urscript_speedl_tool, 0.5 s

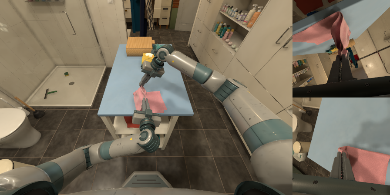R -31 510 541, -48 87 7, 87 47 17, 3. L -8 509 400, -7 26 96, -96 -27 1, 4. Base. Head 0 50. Camera 638, 0 77 64, 100 0 0

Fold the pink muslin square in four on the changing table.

speedl(in_tool([-0.006, 0.088, 0.011, 0.24, 0.00, 0.03]), a=5) # right
rq_move(248) # right
speedl(in_tool([0.025, -0.084, 0.019, -0.02, 0.01, 0.59]), a=5) # left
rq_move(254) # left
set_base([0.000, 0.000, 0.000])
set_head([0.00, 0.00])
